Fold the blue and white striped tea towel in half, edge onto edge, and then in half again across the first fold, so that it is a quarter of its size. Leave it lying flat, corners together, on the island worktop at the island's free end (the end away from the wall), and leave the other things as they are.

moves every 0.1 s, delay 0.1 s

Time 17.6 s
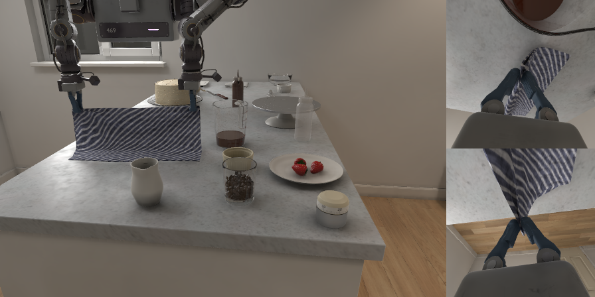C521 R376567516500600500499500400002e372450526 L474567515500600500499500400003e512470529

R500548549e501551483 L500549549e504540501
R500547549e500555486 L501547549
R501542546e497554490 L501542546
R500535541500500500517e498548494 L501535541500500500517
R500525531e500536497 L500525531
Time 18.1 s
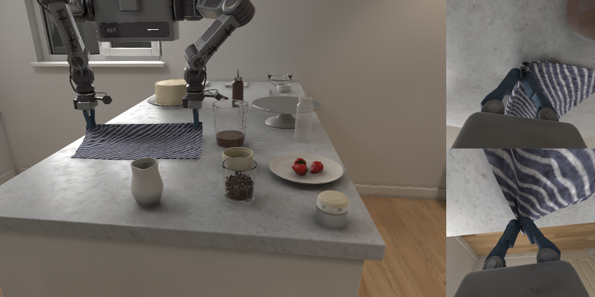C521 R376587536500600500499500400002e372472519 L475587535500600500499500400003e513486529

R500516522 L501516523
R500508514 L500508514
R500503509 L500503509
R500501508 L500500508
R500500508 L500500509
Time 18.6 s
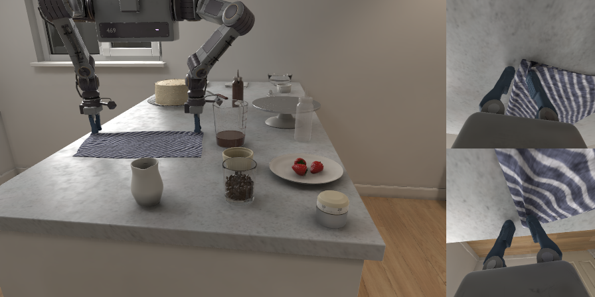C521 R376593544500600500499500400019e372482518 L475593543500600500499500400020e513493530

R500500513e497507500 L500500513
R500498517e492508499 L500499517
R501490516e492501499 L499490515
R503479507500500500520 L497479507500500500520
R507467489 L491467488
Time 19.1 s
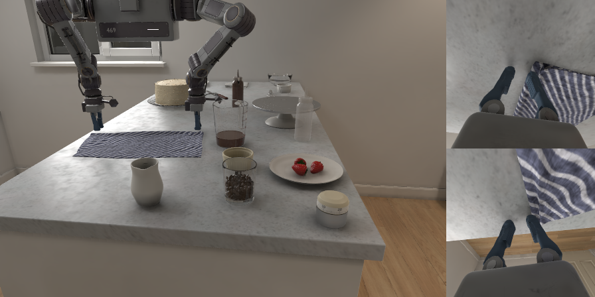C521 R377591550500600500499500400019e371484518 L475591549500600500499500400020e514494532

R511460471 L484460471
R516458458 L477458458500501500500
R520458453500501500500 L473458452
R522460452 L471460451
R523460452 L469460451
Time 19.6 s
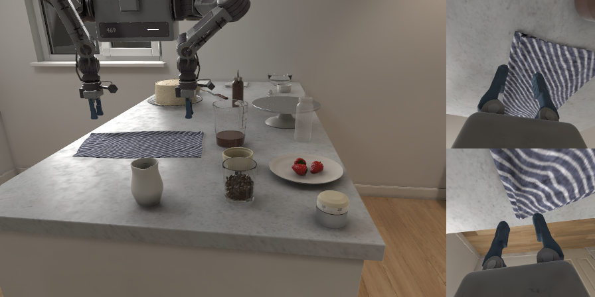C521 R382575537500600500498500400039e370465520 L467575536500600500498500400040e509481526

R524461452 L467461451
R525461452 L466461453
R525463453 L466463454e475474493
R524465457 L468465458e475480494
R520472466 L474472466
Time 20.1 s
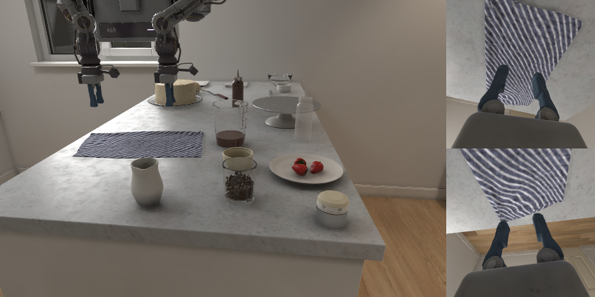C521 R392559517500600500498500400039e370449526 L453559516500600500498500400040e497467521

R514480476 L481480476500501500500
R508489487 L490490487
hold
hold
hold
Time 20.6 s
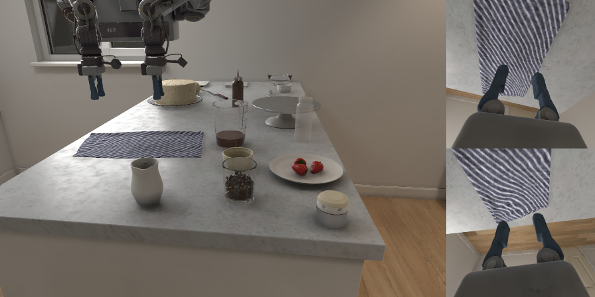C521 R397552509500600500498500400039e371445529 L447552508500600500497500400040e491463520

L500500500
hold
B500500501
B500497506
B501493513
B502489521
B502485528
B502481535
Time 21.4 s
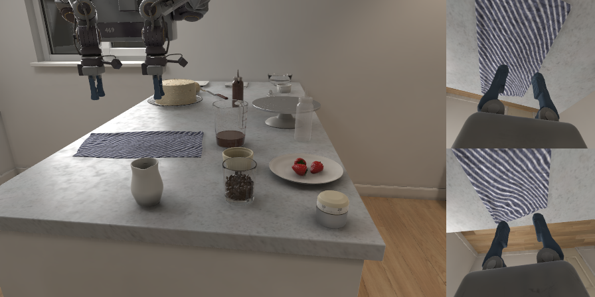C521 R397552508500600500501500400039e371445527 L447552509500600500501500400040e491463522

B503477541
B504474548
R500500499 B505471554
B505468560
B505465565
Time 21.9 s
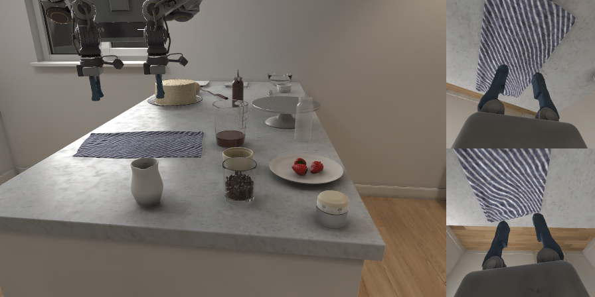C521 R398552504500600500517500401039e369445519 L448552513500600500516500401040e489463532

B506462569
B507460573
B508458577
B508457581
B508455584
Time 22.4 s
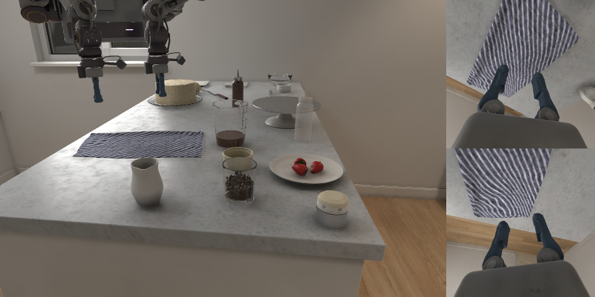C521 R401552498500600500541500409039e370445505 L447552519500600500540500409040e482463548

B508454586
B509453588
B509453589
B509453589
B509453588
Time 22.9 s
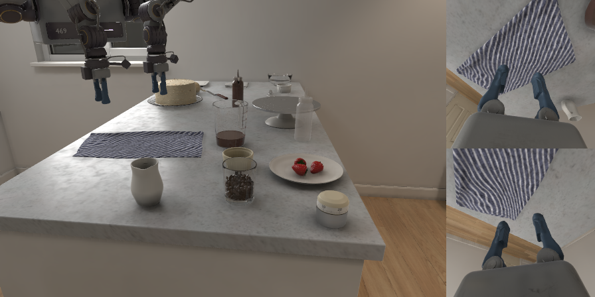C521 R407552492500600500567500426039e375445489 L444552526500600500567500425040e468463565

B509453587
B509453586
B508454584
B508456582
B507458579
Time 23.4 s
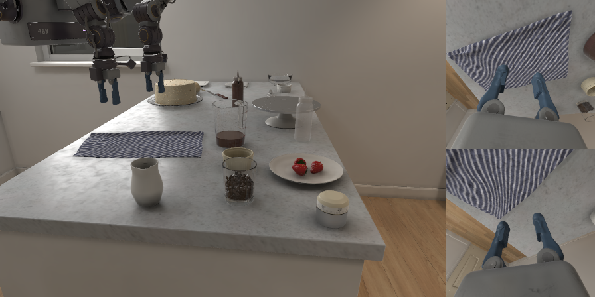C521 R414552488500600500587500450039e385445475 L439552532500600500586500450040e450463576

B507460575
B506463570
B506465565
B505467560
B505470555
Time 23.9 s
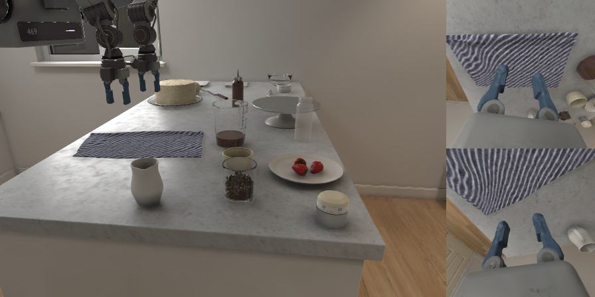C521 R421552487500600500597500475039e396445467 L434552536500600500597500474040e433463581

B504474549
B503477543
B503480536
B502484529
B502488522
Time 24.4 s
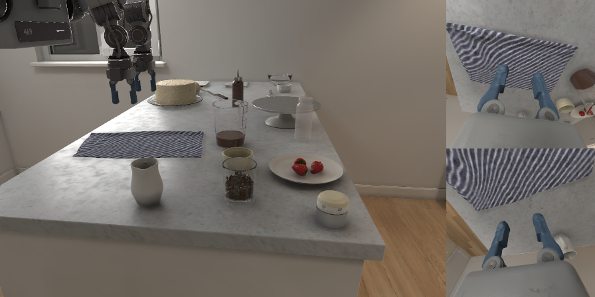C521 R425552487500600500600500492039e404445463 L430552537500600500600500491040e421463582

B501492515
B500496508
hold
hold
hold
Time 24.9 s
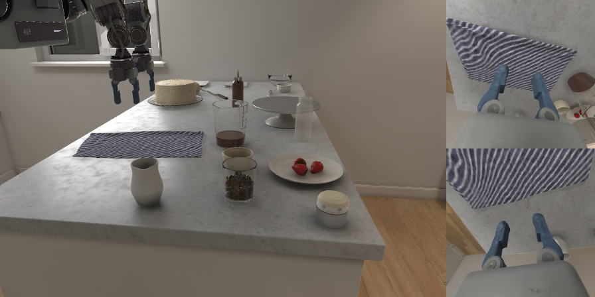C521 R427552487500600500600500497039e407445462 L429552537500600500600500496040e417463581

hold
R500501500 L500501500
R501507501 L500507500
R501516503 L500516500
R502532505 L500532501500499500500
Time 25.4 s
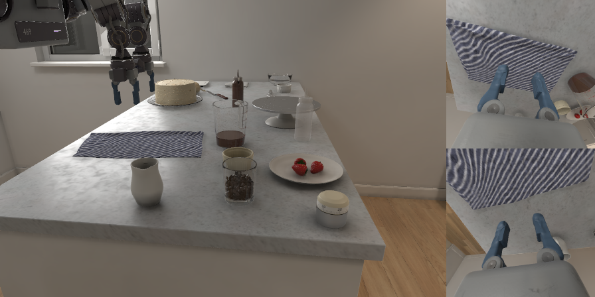C521 R427553487500600500600500497039e407445462 L429553537500600500600500496040e418463581

R503547507500499500500 L500547501
R503558508 L500558502500498500500
R502563508500498500500e518559510 L500563501
R502564506e515563505 L500564501500498499500
R501562504500498500500e511562500 L499562501499498499500
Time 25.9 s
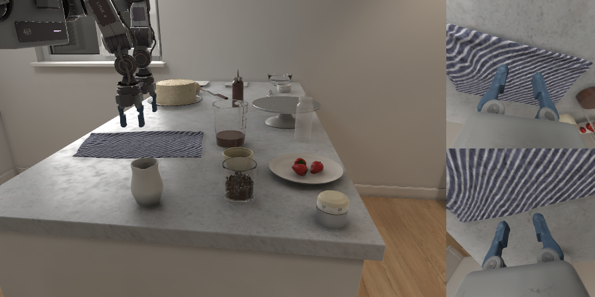C521 R428574490500600500600500498039e414462467 L429574538499600500600501498040e421476577

R501554502e506556500 L499554501
R500544501e502546501 L499543501
R500530500 L500529500
R500518500 L500517500
L500508500
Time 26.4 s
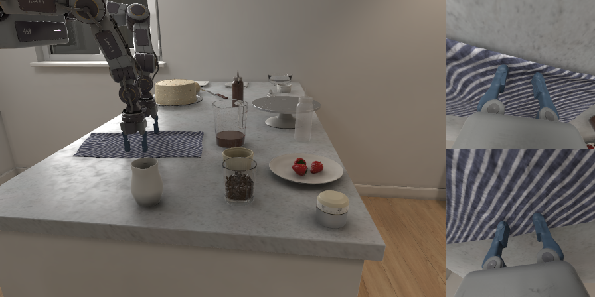C521 R428594491499600500600501500039e416483468 L429594538500600500600500500040e421491573

L500503500500500500500
L500501500
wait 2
R501502500500500500490 L501501500500500500490
R501502500500500500490 L501502500500500500490
R502503500500500500490 L502502500500500500490
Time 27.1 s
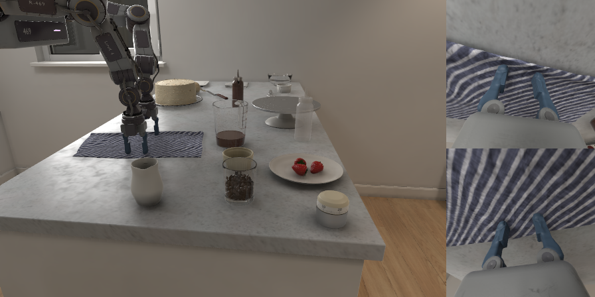C521 R429595491500600500600500500038e416485468 L429595538500600500600500500038e421492572

R501503500500500500490 L501502500500500500490
R501503499500500500490 L501502500500500500490
R501503499500500500490 L501503500500500500490
R501503499500500500490 L501503500500500500490
R502503500500500500492 L501502500500500500492
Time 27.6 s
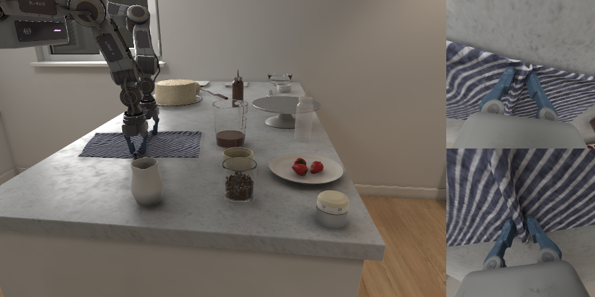C521 R430595491500600500600500500013e416485468 L430595538500600500600500499015e421493572

R501503500500500500495 L501502501500500500494
R502502500 L502501501
R501498500 L502497501
R501491500 L501490501
R501475500 L501474500500500500495
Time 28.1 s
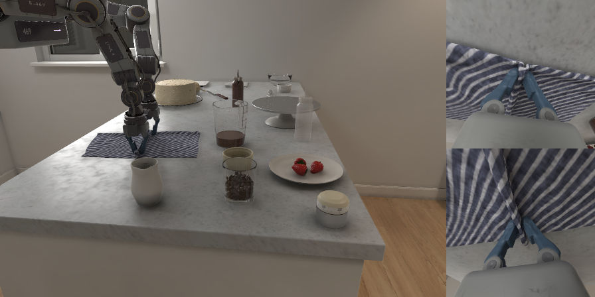C521 R430595491500600500600500500003e416486468 L431595538500600500600500499003e421493572

R502458500 L502457500
R504444498 L504444498
R506437498e499463494 L506437498e499458513
R510434496e492444484 L509435496
R514433495e489447484 L514434495501500501500
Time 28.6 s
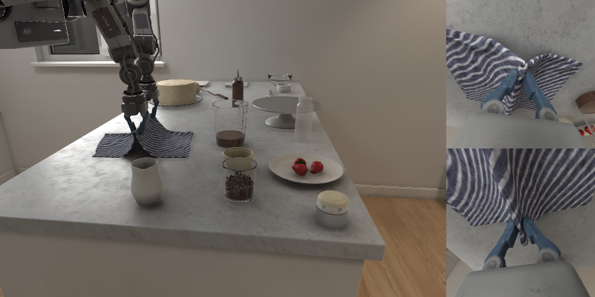C521 R432576491501600500600499500003e416470465 L432575537501600499600499499002e421480576

R520434492 L521436493
R526438490 L526439491
R534444488 L534444488
R541450485 L541449485
R549458482 L549457482
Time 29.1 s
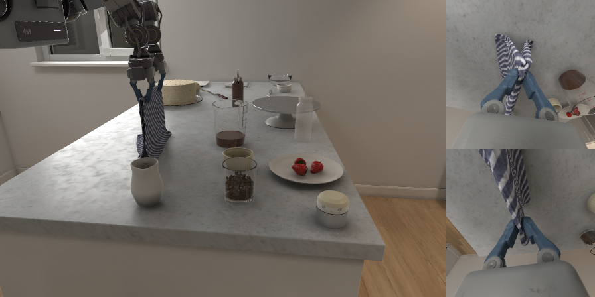C521 R442550487500600500600500500003e411451459 L442550534500600500600500499002e419464576

R554465480 L554465479
R558474478 L558475479
R560481478 L560483479500499500500
R557488478 L558490480
R552493481 L553493481500499498500
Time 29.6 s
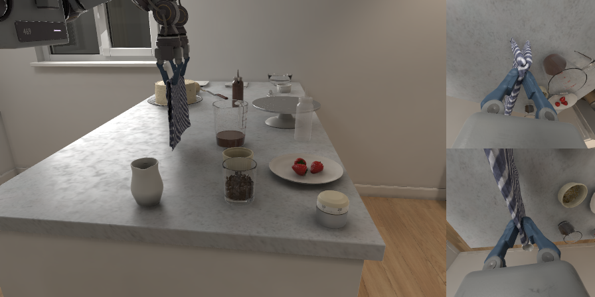C521 R465537479499600500600501500003e411451459 L465538526498600500600502500002e419461557

R539497485 L541495483499501497500
R527500490 L528495487500502497500
R514501495
hold
hold
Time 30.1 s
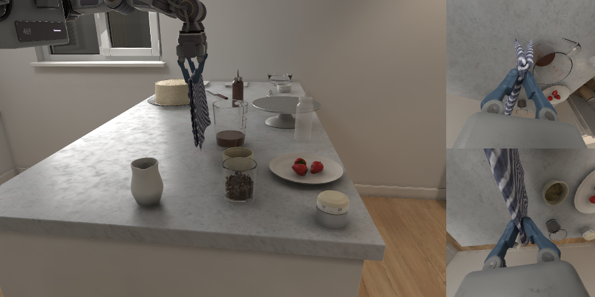C521 R478536473500600500600500500003e415465463 L478535520500600500600500500002e417476537

hold
hold
hold
hold
hold
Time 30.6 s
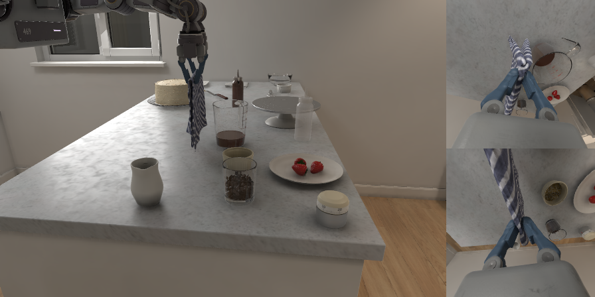C521 R478536473500600500600500500003e416465463 L478536520500600500600500500002e417477537

hold
hold
hold
hold
hold
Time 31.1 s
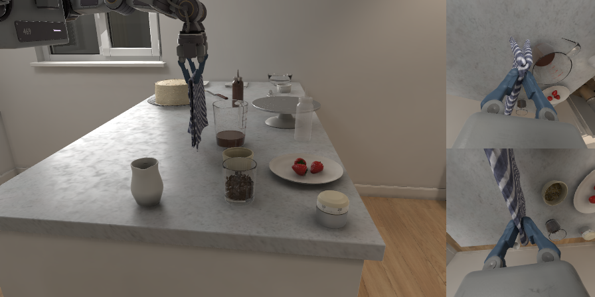C521 R478536473500600500600500500003e416465463 L478536520500600500600500500002e417477537

hold
hold
hold
hold
hold
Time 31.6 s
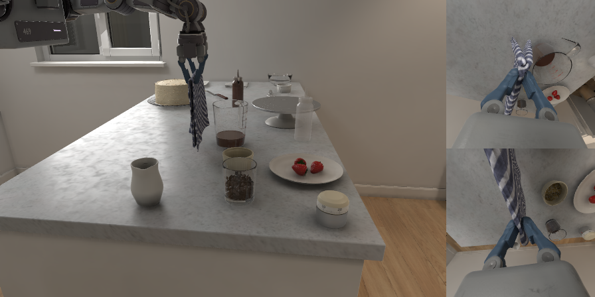C521 R478536473500600500600500500003e416465463 L478536520500600500600500500002e417477537

hold
hold
hold
hold
hold
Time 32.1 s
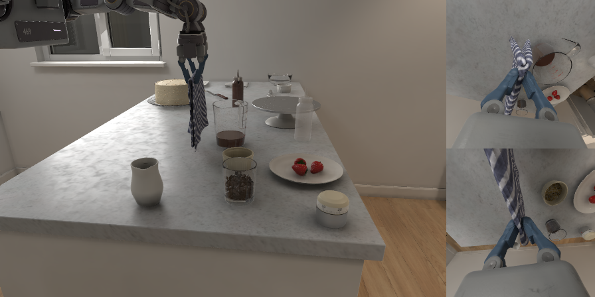C521 R478536473500600500600500500003e416465463 L478536520500600500600500500002e417477537

hold
hold
hold
hold
hold
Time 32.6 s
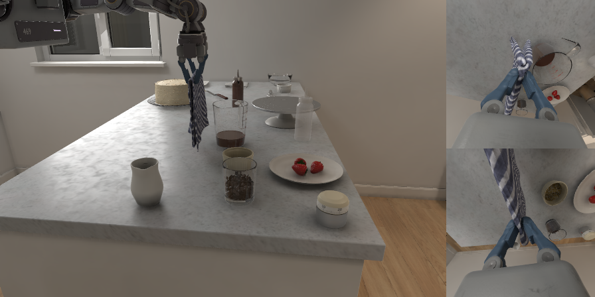C521 R478536473500600500600500500003e416465463 L478536520500600500600500500002e417477537

hold
hold
R495505499 L495506500
R487512499 L488513500e503487507
R472521499 L473522501e505471523
R458527500 L458527501501500501500e508465539
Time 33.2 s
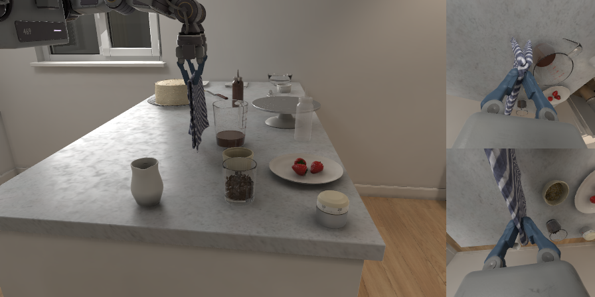C521 R477537473500600500600500500003e415464462 L477538520500600499600500500002e417476538

R446528501 L445526500
R439527500e492475475 L438524498500501500500
R435525500 L436522498
R434524500 L435523499
R435526500 L435525500
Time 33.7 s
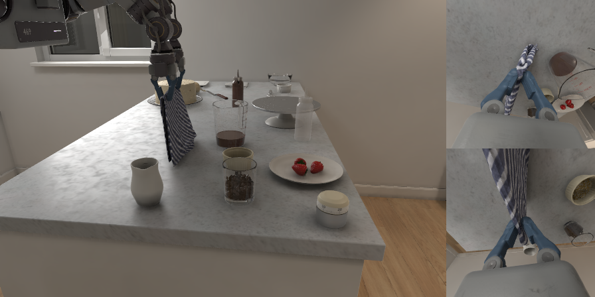C521 R456549473501600500600499500003e412454454 L456549520500600500600500500002e420465556

R437529500 L436530500
R441536500 L440536500
R444541500 L444543500
R448546500 L448547501
R450548500e513537504 L450549501
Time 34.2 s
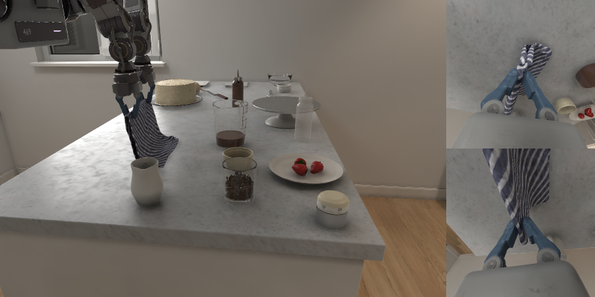C521 R430562474501600500600499500003e413454450 L431562520500600500600500499002e422469563

R451549500 L450549500
R451549499 L451549500
R452546500 L452546500
R454542500 L454542500
R461533500 L461533500
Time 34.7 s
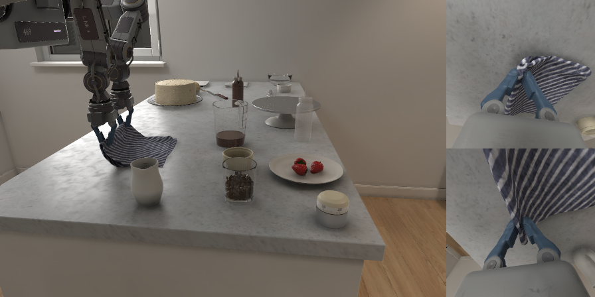C521 R410583474500600500600500500003e417471453 L410583520500600500600500500002e422485558

R469524500500500500517 L470524500500500500518
R480514500 L480514500
R488507500 L488507501
R492502500 L492502500
R493500500 L493500500
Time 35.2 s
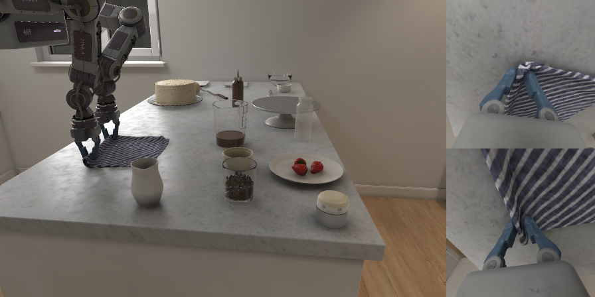C521 R397593474500600500600500500011e418483457 L398593520500600500600500500014e420495554

R490500500 L489500500
R485499500 L485499500
R481498500 L481498500
R482493499500501500540 L482493500500500500540
R497477498500501500540 L498477502500501500540
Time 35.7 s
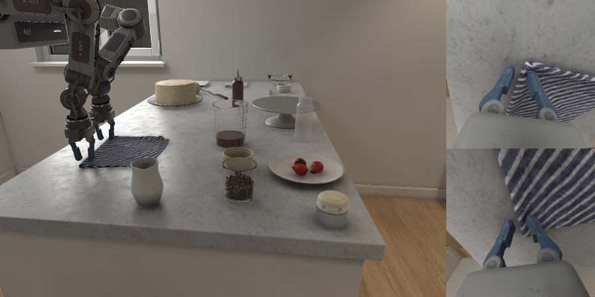C521 R393592474500600500600500500020e418484458 L393592520500600500600500500020e419496553

R515461496500501500540e501458484 L516461504500501500540
R533451493500501500540e497443477 L535451508500502500540e509454526
R540449489500502500538 L543449510500502500540
R542450487 L546450513500502500537
R543450486 L547449514
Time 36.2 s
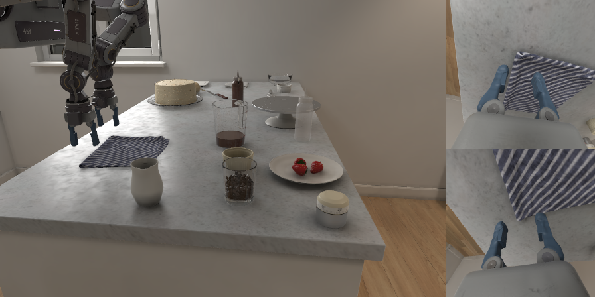C521 R398578472500600500600500498051e417469453 L399578523500600500600500498043e422484558

R542451486500501501500 L546451514
R539454486500501501500 L543454514501501500500
R531463488 L534463512
R522473491500501500500 L525473509
R512485495 L514485505
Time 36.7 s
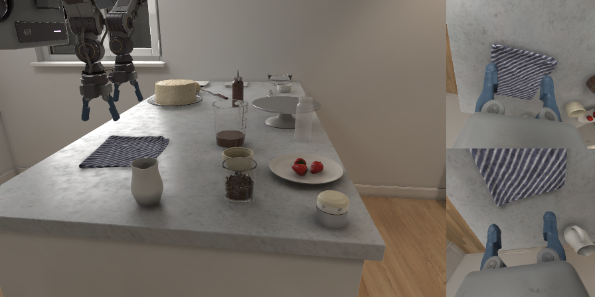C521 R414558466500600500600500496072e409448442 L417558528500600500600500496072e420466571

hold
R502498499
hold
hold
hold
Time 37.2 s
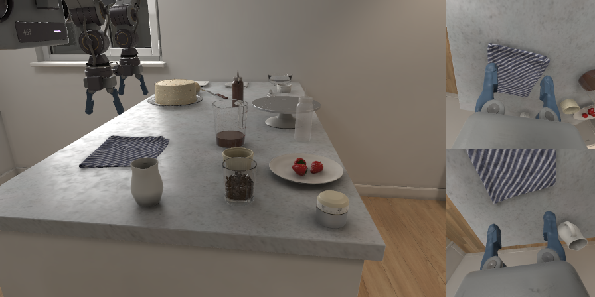C521 R417555464500600500600500496072e407445441 L420555529500600500600500496072e419463573

hold
hold
hold
hold
hold
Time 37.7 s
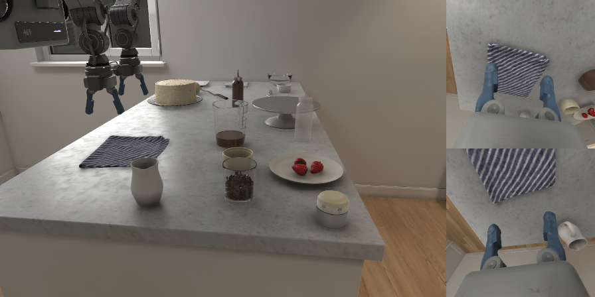C521 R417555464500600500600500496072e407445441 L420555529500600500600500496072e419463573

done
